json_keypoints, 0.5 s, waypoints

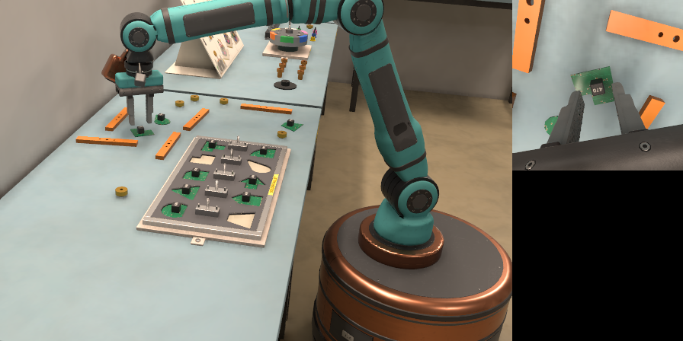R 824 217 40, 0 0 -100, 88 48 0, 34. Camera 461 1683 647, 4 -90 -44, -100 -7 6
{"arm": {"points": [824.4, 217.6, 160.1, 800.6, 204.5, 40.1, 848.0, 230.3, 40.0]}}

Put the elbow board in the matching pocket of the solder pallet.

{"arm": {"points": [823.7, 218.1, 140.5, 800.0, 205.0, 20.5, 847.4, 230.8, 20.5]}}
